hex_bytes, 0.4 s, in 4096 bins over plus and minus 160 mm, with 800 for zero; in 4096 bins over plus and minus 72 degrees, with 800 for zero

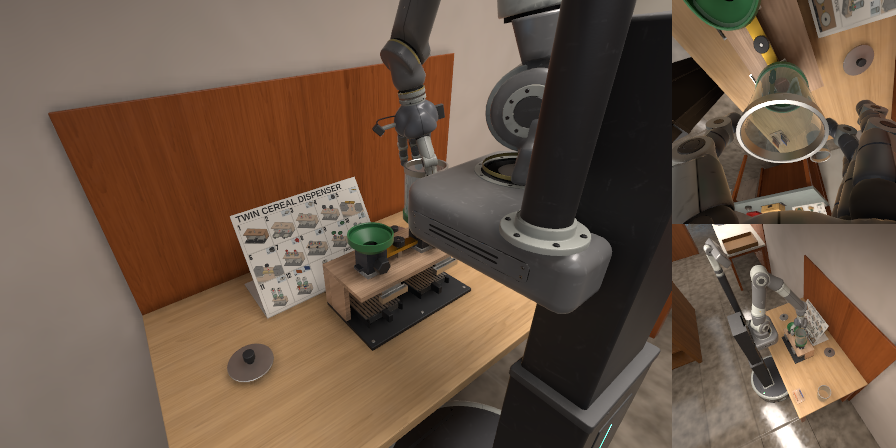R 197 319 825, 20 98 4, -4 -3 100, 110, tips 0 -69 177, 30 101 174, 0 64 178, -30 102 174. Base. Camera 678, -4 48 88, 100 8 0

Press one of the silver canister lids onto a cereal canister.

6578A85788008008002F38008287EE80087E7A78007EE800800897789800800800
